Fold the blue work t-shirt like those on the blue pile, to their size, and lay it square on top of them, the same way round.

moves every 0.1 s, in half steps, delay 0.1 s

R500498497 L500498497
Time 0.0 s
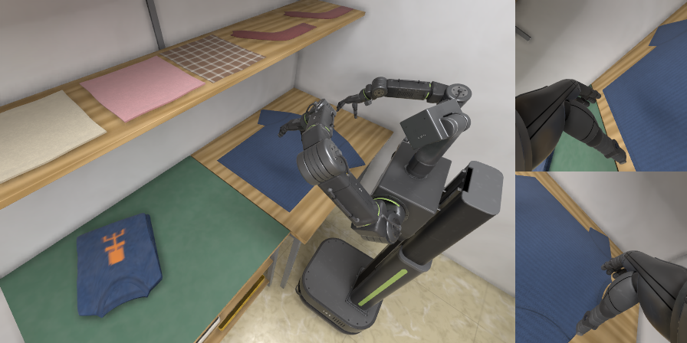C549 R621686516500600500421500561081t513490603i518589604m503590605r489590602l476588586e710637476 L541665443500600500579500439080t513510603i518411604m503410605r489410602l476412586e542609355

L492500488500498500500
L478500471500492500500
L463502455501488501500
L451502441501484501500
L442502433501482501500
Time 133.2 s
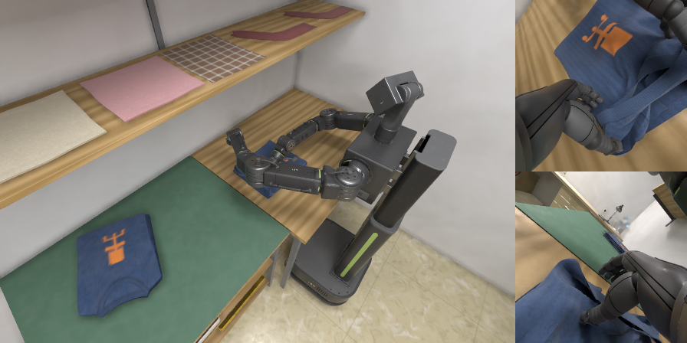C549 R517734443477594475435466432064t513501605i518577606m503578605r489578602l477577591e601694514 L487734469476594475435466432064t513499604i518423605m503423606r489422602l477421590e505667399

R485504472 L485502472
R485500472 L486500471
R485498472 L486498471
R488498472 L485498472
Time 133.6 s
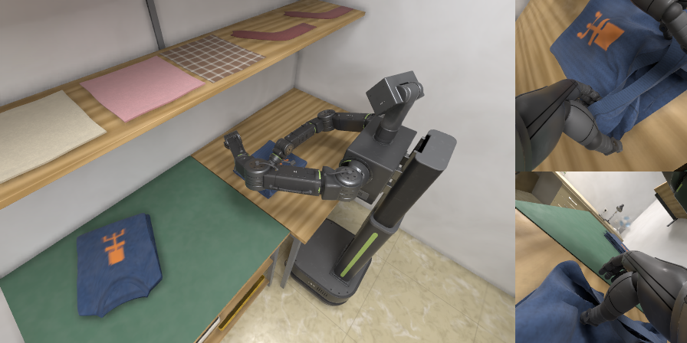C549 R514735439477594475435466432064t513501605i518577606m503578605r489578602l477577591e598694511 L485735465476594475435466432064t513499604i518423605m503423606r489422602l477421590e505668396

R492498479 L491498481
hold
R500498494
hold
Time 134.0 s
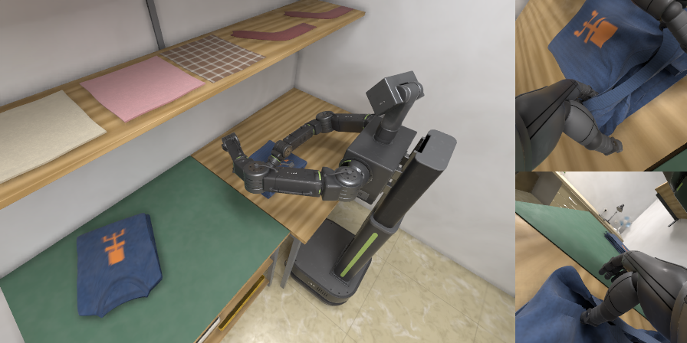C549 R512735436477594476435466432064t513500605i518577606m503578605r489578602l477577591e595694508 L483735462477594475435466432064t513499604i518423605m503423606r489422602l477421590e504668393

hold
hold
R497500489 L497498489
R492500479 L491496481e498494490
R486500471 L488496472
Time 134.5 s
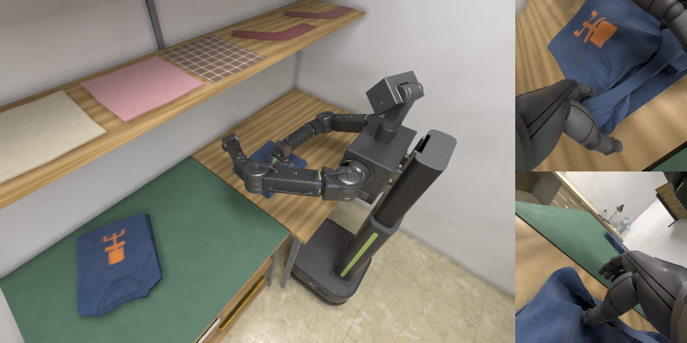C549 R512735435477594475435466432064t513500605i518577606m503578605r489578602l477577591e595694508 L482735461476594475435466432064t513499604i518423605m503423606r489422602l477421590e504668392

R483498468 L486496468
R483498465 L486498468
R483498465 L486498468
R484500467 L485500470
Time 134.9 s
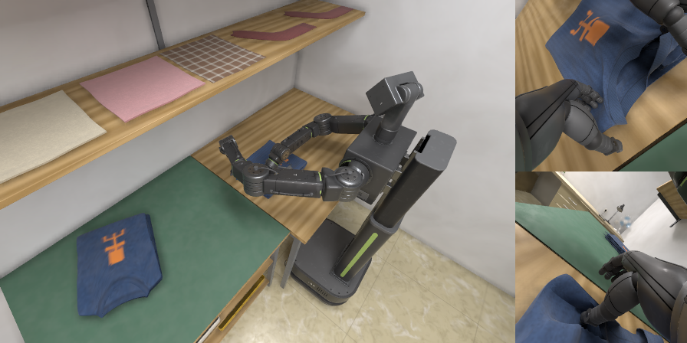C549 R509735430477594475435466432064t513500605i518577606m503578605r489578602l477577591e592694504 L480735456476594475435466432064t513499604i518423605m503423606r489422602l477421590e504667389

R486502468 L486502471
R486502468 L486504471
R487504469 L489504471
R492502479 L492502479
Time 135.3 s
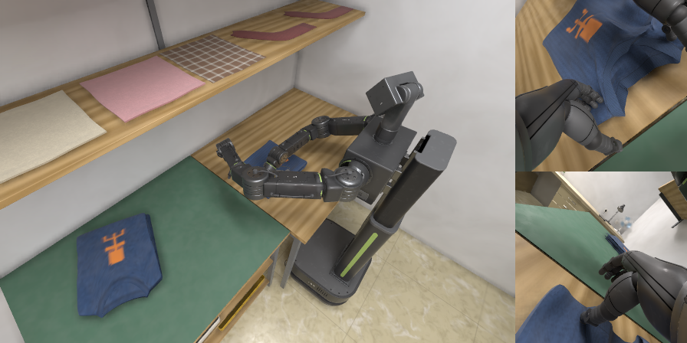C549 R506735425477594475435466432064t513500605i518577606m503578605r489578602l477577591e589695499 L477735452476594475435466432064t513499604i518422605m503423606r489422602l477421590e503668385

hold
hold
hold
hold
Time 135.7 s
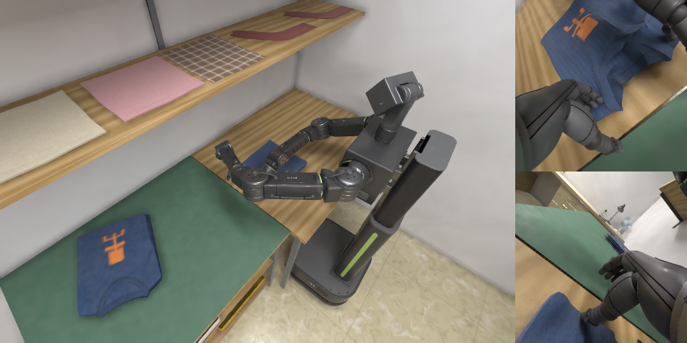C549 R505736423477594475435466432064t513500605i518577606m503578605r489578602l477577591e587695496 L476736450476594475435466432064t513499604i518422605m503423606r489422602l477421590e503668384

R501502499 L503504497
R500506497499502501500 L501508496
R500508497 L500512494
R500508497 L498512496
R501508496 L497510497
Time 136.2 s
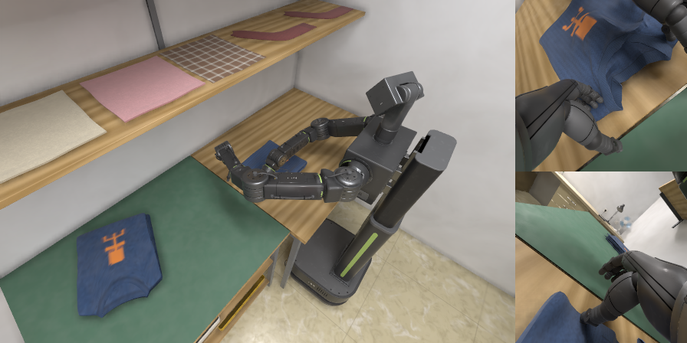C549 R505737423476594475435466432064t513500605i518577606m503578605r489578602l477577591e587696496 L476737449476594475435466432064t513499604i518422605m503423606r489422602l477421590e503669383

R503506494500500500500 L499508499
R507504490 L496504502
R509502487t500501500 L494502503m500499499
R512502484 L493502505
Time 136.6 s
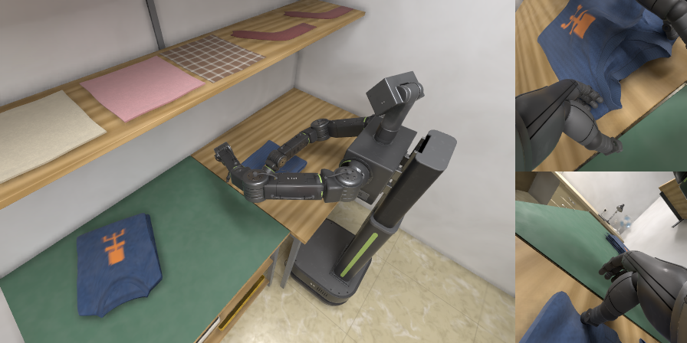C549 R505738422476594475435466432064t512501605i518577606m503578605r489578602l477577591e587696495 L476738449477594476435466432064t513499604i518422605m503423606r489422602l477421590e503669384

R513500482 L492502506
R515500481t502500500 L492502506
R513498482t502499499 L493502507
R509498487 Lr501499501
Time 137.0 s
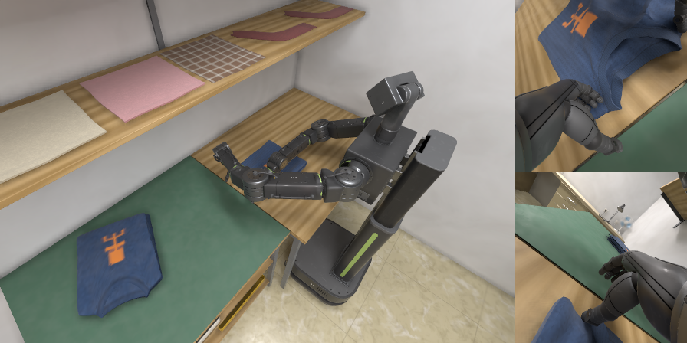C549 R506738419476594475435466432063t512502605i518577606m503578605r489578602l477577591e587697494 L474738450477594476435466432064t513499604i518422605m503422605r489422602l477421590e504670386

R507498493
Rt500499500 Lm500500501
Li499500500
Rt499500501 L500500500r499500500
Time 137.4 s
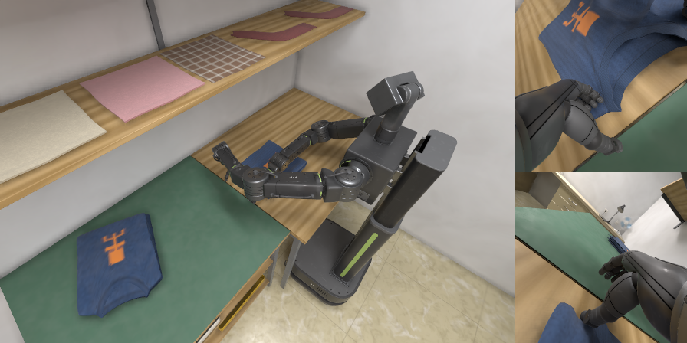C549 R507738418476594475435466432064t513501604i518577606m503578605r489578602l477577591e587698494 L474738450477594476435466432064t513499604i518423605m504422605r490422603l477421590e504670387

hold
Li499499500r499500499
R503496500 L500498500
R503490500 L500492500
R503482500i500501500l500503499 L500484500l500499500
R503478503e495482509 L501478501
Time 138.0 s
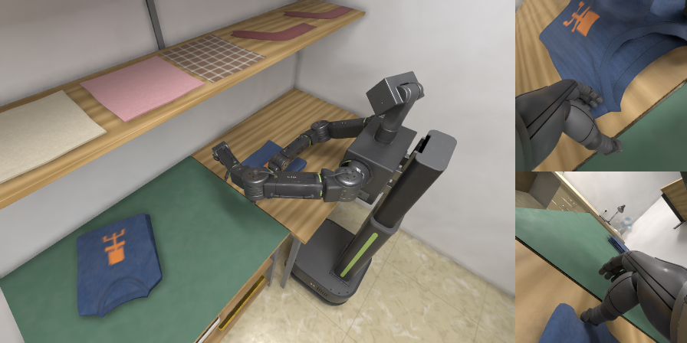C549 R507737418476594475435466432064t512501605i518577606m503578605r489578602l477577591e587698494 L473738450477594475435466432065t513499604i517422605m504422606r489422602l477421590e504670387

R506474503t500499500e496482510 L501474501i500499500m500499500e499482501
R507472504l500501500 L504472501
R509470505499504499500m500501500r500501500 L503470503499498501500r500499500
R509470508499512499500 L503470503501496501500
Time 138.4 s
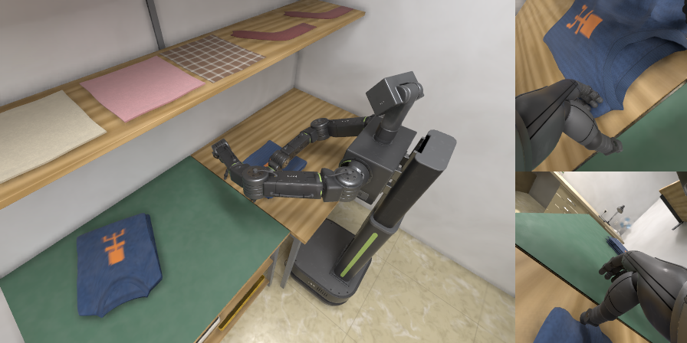C549 R508734418476594475435466433065t512500605i518578606m503578605r489578602l477580590e587696496 L473734451476594475435466432065t513499604i517421605m504421606r489422602l477421590e503668386

R512470511497520497500i500501500 L500468503503494500500t500501500
R513470515496528496500 L500468503506494500500
R515468516496534496500r500501500l500501500 L500466506506492500500l500498499
R515468519496538496500 L500468506506490500500
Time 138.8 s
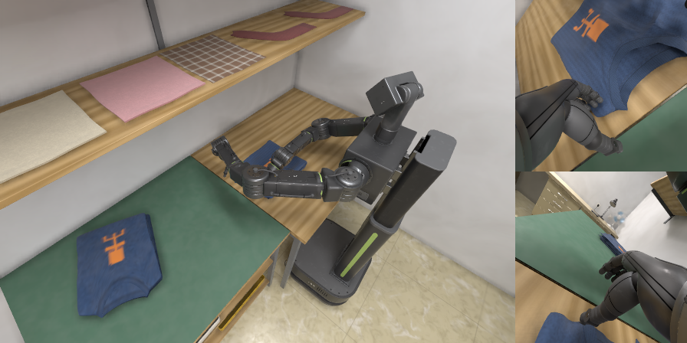C549 R509729420475594476427466440066t512500605i518579606m503579605r489579602l477580590e589697497 L473730451477594476437467430066t513500604i517421605m504421606r489421602l477421590e503665385

R517466523496542496500t500499500i500501500m500501500 L499468507506488500500i501499500m500499500r500499500
R519468526495542493500 L498468509507488498500
R520468529495544493500r500501500 L498468511508488500500t500501500
R521470533494544495500 L498468511508488500500
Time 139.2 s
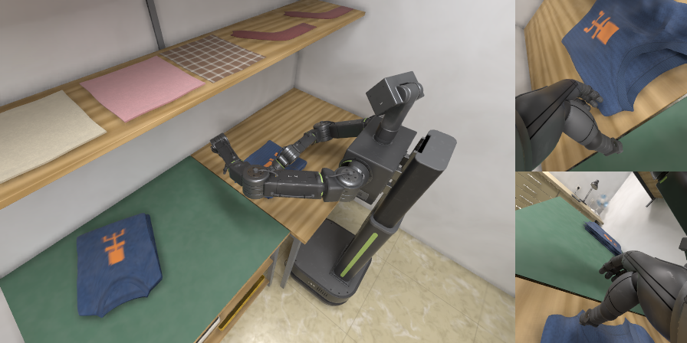C549 R511724424473594480415467459068t512499605i518580606m503579605r489580602l477580590e592701498 L472725452479595478441470425067t513500604i518421605m504421606r489420602l477421590e503664384

R523470537496546496500t500499500i500501500m500501500l500502499 L496470513508488500500i500499500m500499500r501499500l499497499
R524472539494546495500 L498470514507488498500
R526472543495548493500r500501500e507504504 L495472517508486500500t500501500
R527474544495548493500e501488514 L497472519508486500500
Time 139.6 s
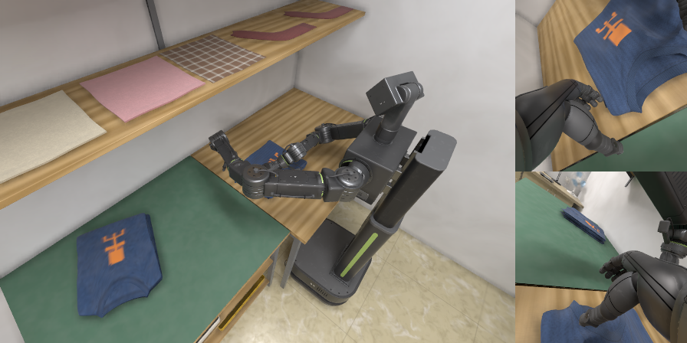C549 R514720429472594483407469482070t512498605i518581606m503580605r489580602l477580590e595705498 L471720455481596481446473420069t513501604i518420605m504420606r490419602l476419589e503663383

R527474547495548493500m500501500e495474523 L495472520508486500500i500499500m500499500r500499500
R526476548495548493500e490458529 L495474523508486500500
R526476548495546493500t500499500i500501500r500501500l499503499e476412546 L497476524508486500500l500499500
R526478551495548493500e461342560 L495478526508486500500
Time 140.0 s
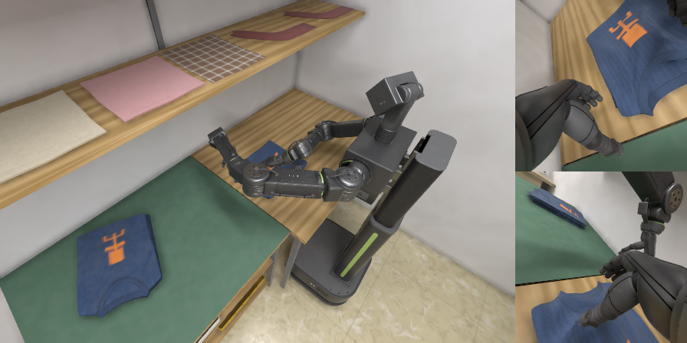C549 R518716437471595488404472508070t512498605i518581606m503581605r489581602l477580590e595703500 L470716458482597484453477415071t513502604i518419605m504419606r490419602l476419589e503662384

R526480557495548493500m500501500e460296561 L496478528508486500500t500501500m500499500r500499500
R524482563495550490500e466284542 L496480528508488500500
R523482570495552490500t500499500i500501500r500501500 L496482531508488500500i500499500l500498499
R521482571495552490500e489324500 L497482533508488500500
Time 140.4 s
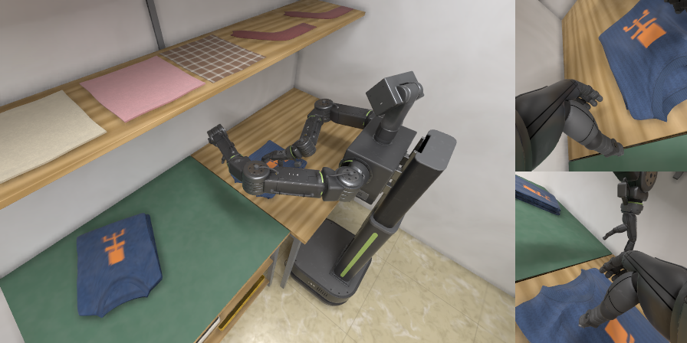C549 R521713445472596492409476533072t512497605i518582606m503582605r489582602l476583589e589677509 L469713462484598487459481411072t513503604i518419605m503418606r490418602l476419589e503661386

R521484568495550490500m500501500e495348487 L496484534508486500500t500501500m500499500r500499500
R518486569497550492500e498368479 L497486536508486500500
R517486567497550492500r500501500l500501500e503394479 L497488538508486500500i500499500l500498499
R514488567497550492500e505414480 L497488538510486501500
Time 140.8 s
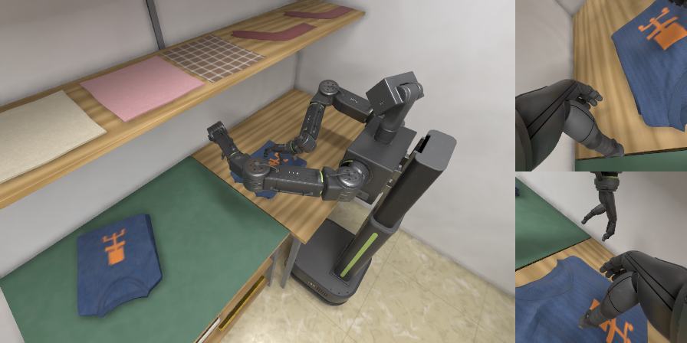C549 R524711456474596496420481557074t512496605i518583606m503582605r489583602l476583589e588653509 L468711468485598490465485407074t513504604i518418605m503418606r490417602l477418589e504661389

R510488566495548490500t500499500i500501500m500501500e506430481 L497490541510486501500m500499500r500499500
R508490565494548492500e506440481 L499490543508488500500
R504492564494546492500e505454483 L499492543508488500500
R501492561495546493500e504464484 L500492544508488500500
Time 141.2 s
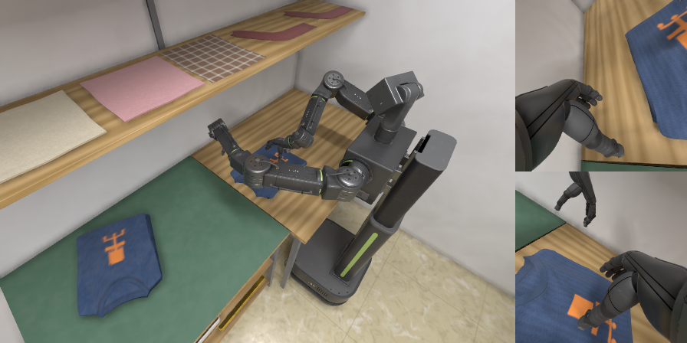C549 R525710466478597499437486576076t512495605i518584606m503583605r489584602l476582589e589641506 L467710474486599494472490404075t513504604i518417605m503417606r490416602l477418589e504661393

R500494559495544493500e501470484 L500494544508488500500
R497494557497542494500e499470480 L502494545508488500500
R495496555497540494500e496472478 L502496545507488501500
R492496553497540494500e495474473 L502496545507488501500
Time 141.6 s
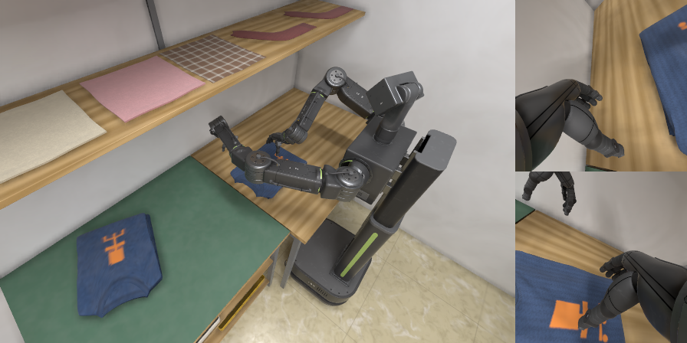C549 R525709475481598502456490589076t512495605i518584606m503583605r489584602l476582589e589635504 L466709482487599497478494403075t513504604i518417605m503417606r490416602l477418589e505661398

R489496550497538494500e492482476 L503496544507488501500
R486498547497538494500 L503498544507490501500
R485498546496536496500 L505498542507490501500
R485498543496534496500e487514491 L505500542506490500500
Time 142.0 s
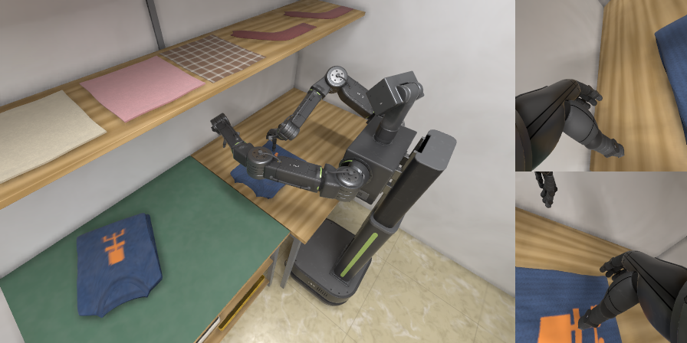C549 R522709483485599503475493597076t512495605i518584606m503583605r489584602l476582589e588632500 L466709489487599500485498401075t513504604i518417605m503417606r490416602l477418589e507661404

R485500540496530496500e485512486 L506500541506492500500
R483500536498528496500e484508479 L507500539506492500500
R483500533498526496500e482508478 L506500535506492500500
R481500529497526497500e482508475 L506500532506492500500
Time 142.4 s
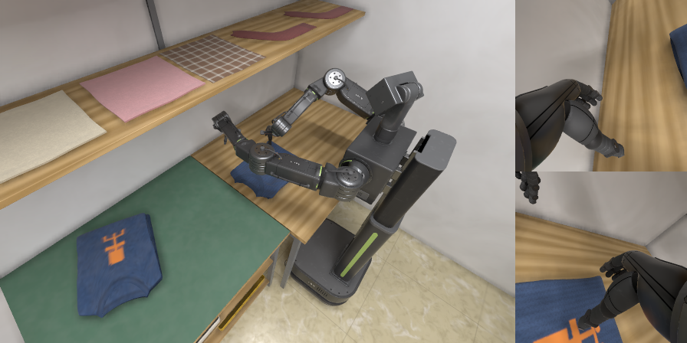C549 R519709490488599503492496600076t512495605i518584606m503583605r489584602l476582589e587633498 L466709495487599502489501401075t513504604i518417605m503417606r490416602l477418589e509662410

R485500525499520499500e484508479 L505500527
R491500516499514499500e489508485
L506498508
hold
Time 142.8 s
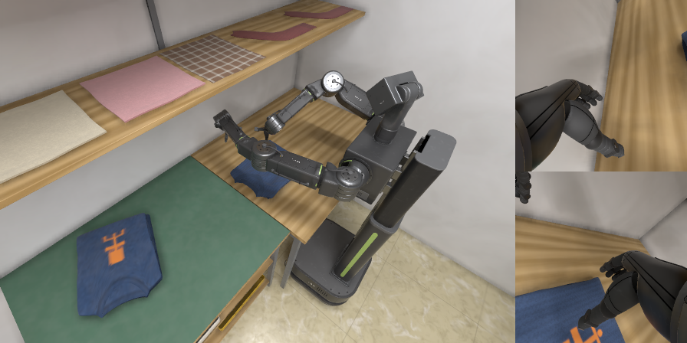C549 R517709493490599504502497600076t512495605i518584606m503583605r489584602l476582589e584634495 L466710499488599504492503400075t513504604i518417605m503417606r490416602l477418589e511663414

hold
hold
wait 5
B497501500
B489506499
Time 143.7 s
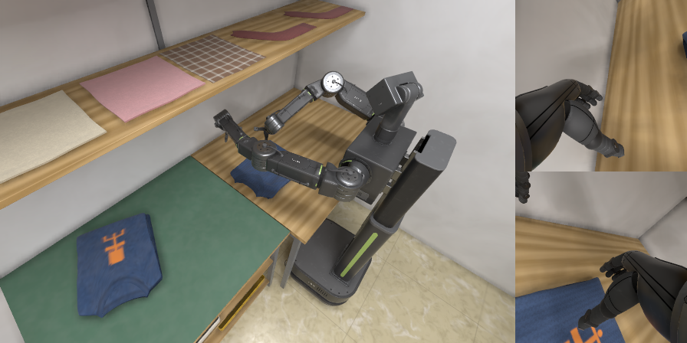C549 R517709494490599504503497600076t512495605i518584606m503583605r489584602l476582589e584634494 L466710500487599504492503400075t513504604i518417605m503417606r490416602l477418589e511663415

B476512497
L507492490 B464519496
R507492490501500501500 B454524495
B448527494
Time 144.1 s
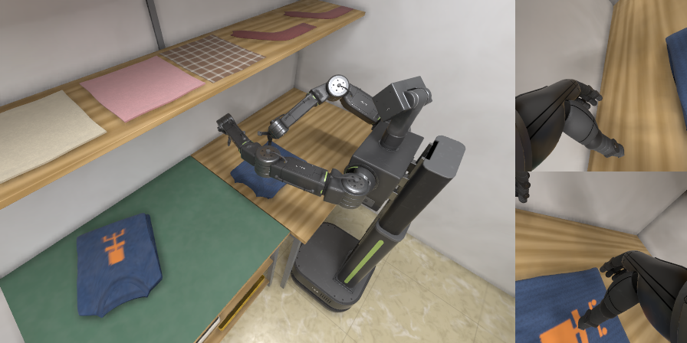C549 R522709483490599503504497600076t512495605i518584606m503583605r489584602l476582589e589634486 L472710490487599504491502400075t513504604i518417605m503417606r490416602l477418589e515663406

B445528494
R500502503 B447527495
B453524495
B463520496
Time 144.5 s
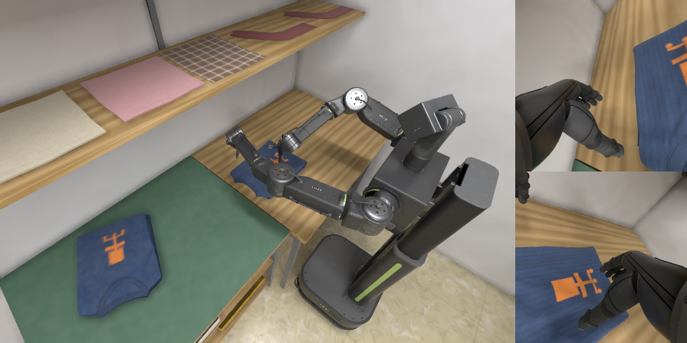C549 R534709461490599504506496600076t512495605i518584606m503583605r489584602l476582589e600634463 L483709468487599504490503401075t513504604i518417605m503417606r490416602l477418589e524663385

B474514497
B487507498
B496505497
B500510492
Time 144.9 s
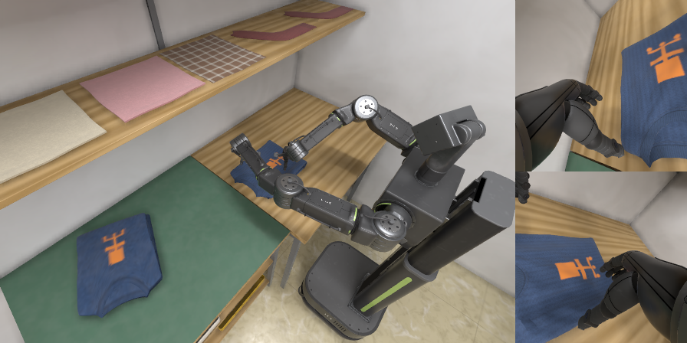C549 R538709452490599504506496600076t512495605i518584606m503583605r489584602l476582589e605634451 L488709459488599504489503401075t513504604i518417605m503417606r490416602l477418589e530663375

B499519484
B497528477
B496537470
B496544464
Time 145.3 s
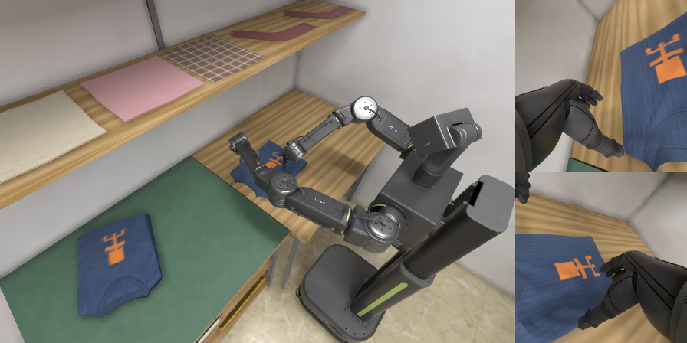C549 R537709451490599504512497599076t512495605i518584606m503583605r489584602l476582589e604634447 L487709462488599505484503401075t513504604i518417605m503417606r490416602l477418589e525663373

B495551459
B495556454
B495561450
B495565447
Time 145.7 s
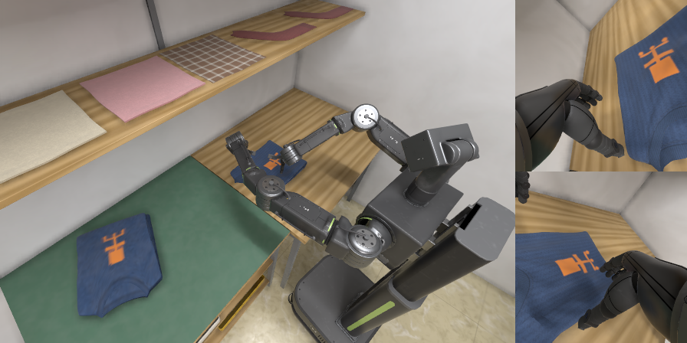C549 R535709447491599506524497597076t512495605i518584606m503583605r489584602l476582589e601634435 L487709463488599506471503404075t513504604i518417605m503417606r490416602l477418589e515663370

B495567446
B495568445
B495567446
B495566447
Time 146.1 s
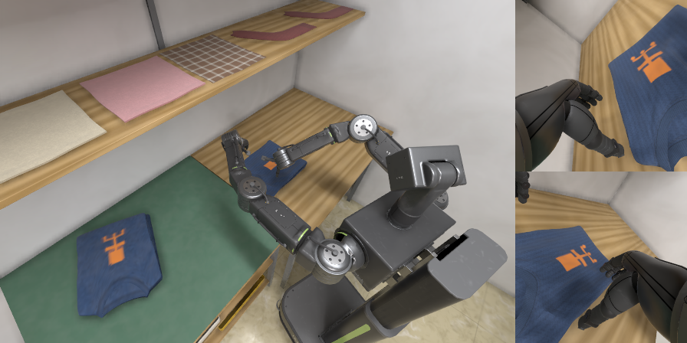C549 R531709441492599507539497592076t512495605i518584606m503583605r489584602l476582589e595634419 L486709464490599508457503410075t513504604i518417605m503417606r490416602l477418589e499663369

B495563449
B495559452
B495553457
B496547462
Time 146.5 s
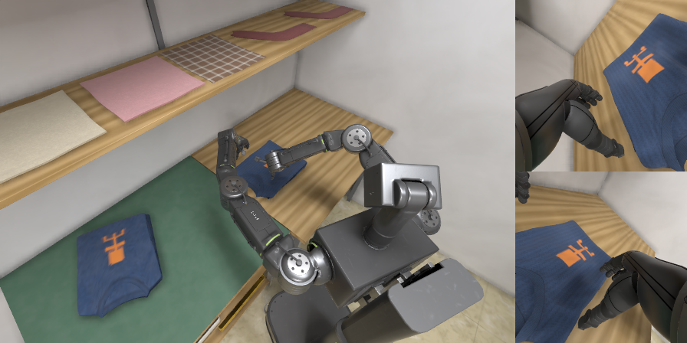C549 R527709436493599508552496585076t512495605i518584606m503583605r489584602l476582589e587634405 L486709466491599510444503417075t513504604i518417605m503417606r490416602l477418589e485663370

B497540467
B497532474
B497523481
B498514488
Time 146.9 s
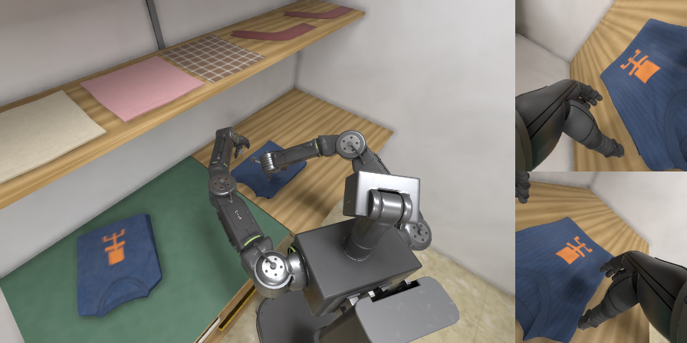C549 R524709434494599509559497580076t512495605i518584606m503583605r489584602l476582589e581634397 L486710468492599510437503422075t513504604i518417605m503417606r490416602l477418589e476663372

hold
hold
hold
hold
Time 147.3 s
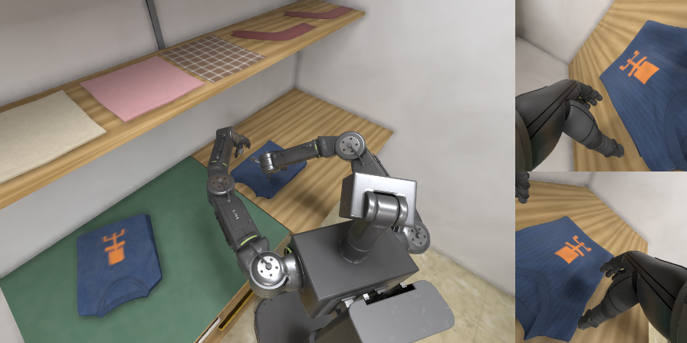C549 R525709434494599509560497580076t512495605i518584606m503583605r489584602l476582589e580634396 L487709468492599510436503423075t513504604i518417605m503417606r490416602l477418589e474663373

hold
R503500500500502500500 L507500498
R507502504 L513502504501500501500
R512504508500504500500 L520504508
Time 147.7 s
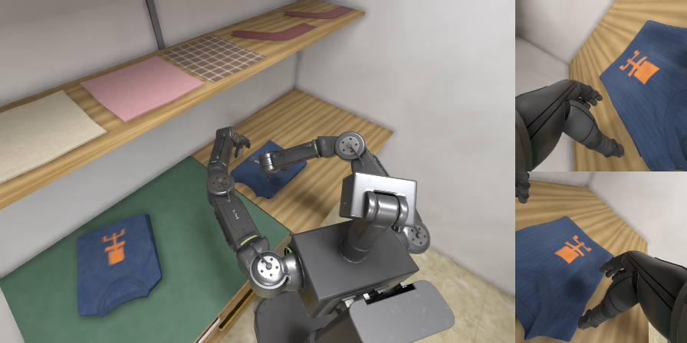C549 R524709434494599509561497579076t512495605i518584606m503583605r489584602l476582589e580634395 L487710468492599510436503423075t513504604i518417605m503417606r490416602l477418589e474663373

R512506511501504501500 L522504509503498503500
R512506511501506501500 L522504509
R510506509 L519502506504498501500
hold
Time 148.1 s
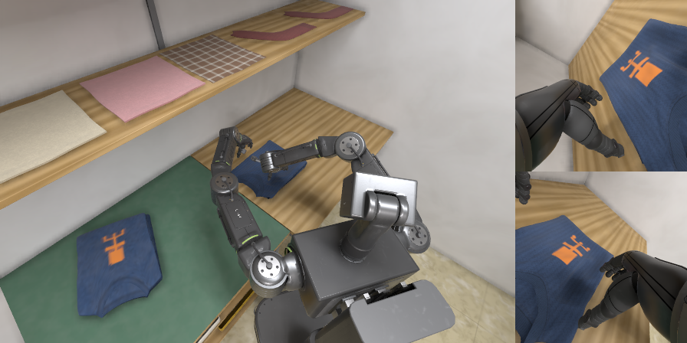C549 R526710436494599509563497578076t512495605i518584606m503583605r489584602l476582589e580635396 L490711470491599511436503423075t513504604i518417605m503417606r490416602l477418589e477664374

L510500501
hold
hold
hold
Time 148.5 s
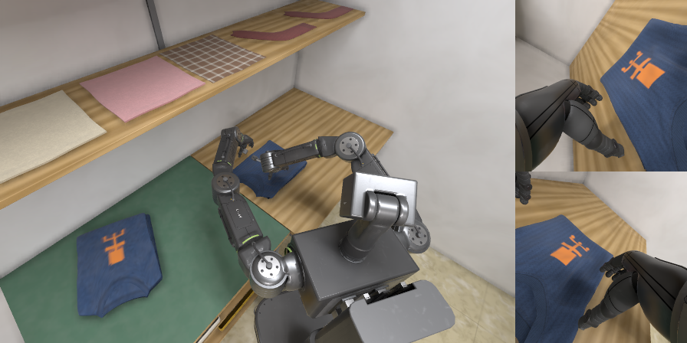C549 R526711436494599509563497577076t512495605i518584606m503583605r489584602l476582589e580635396 L491711471491599512436504423075t513504604i518417605m503417606r490416602l477418589e478664375

hold
R503502497 L503500494
R503512497e497518500 L503512494e507516504
R504530498e497534500 L501528496e507532504
R501548499e497552500 L501548496e510552504
R503564500e496564502 L503562497e510562504
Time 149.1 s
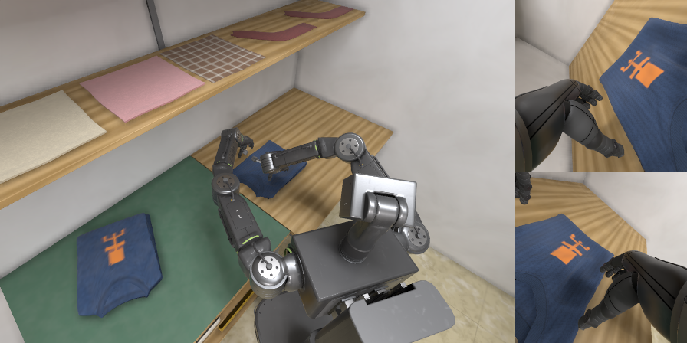C549 R526713436494599509563497577076t512495605i518584606m503583605r489584602l476582589e580637396 L491713471491599512436504423075t513504604i518417605m503417606r490416602l477418589e478666375

R501566499e496568502 L503566497e509566502
R501566499e496568502 L503566497e507566504
R503562497e496566502 L501562496e507566504
R503558497e497566503 L503558494e507564504
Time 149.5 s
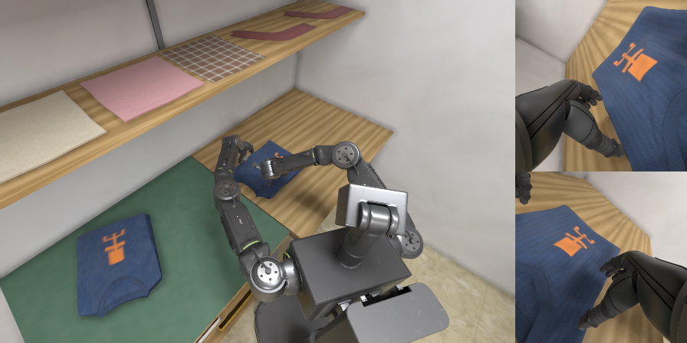C549 R526723436494599509563497577076t512495605i518584606m503583605r489584602l476582589e580647396 L491723471491599512436504423075t513504604i518417605m503417606r490416602l477418589e478675375

R503556497e499564501 L503556494e506562503
R501556499e499564501 L501556496e507562504
R501552499e497562500 L501552496e507558504
R501542499e499554499 L503542497e507552504
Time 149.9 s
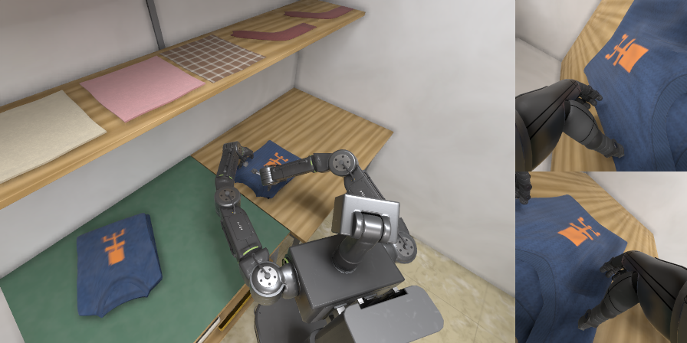C549 R526732436494599509563496577076t512495605i518584606m503583605r489584602l476582589e580656397 L491732471491599512436504423075t513504604i518417605m503417606r490416602l477418589e478685375

hold
hold
hold
hold
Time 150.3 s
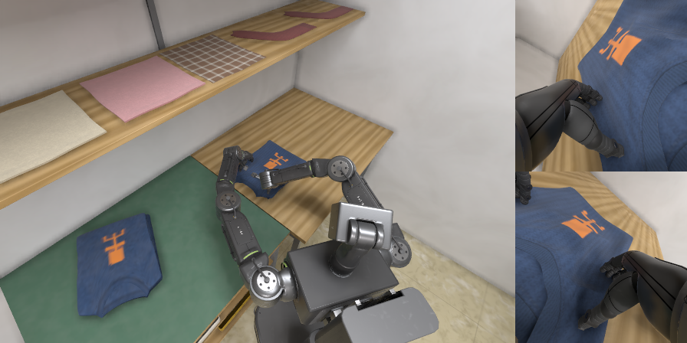C549 R526738436494599509563496577076t512495605i518584606m503583605r489584602l476582589e580662396 L491738471491599512436504423075t513504604i518417605m503417606r490416602l477418589e478691375

L501500496
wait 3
R501502499 L501500496
R503504500 L503504497
R501506499 L503506497
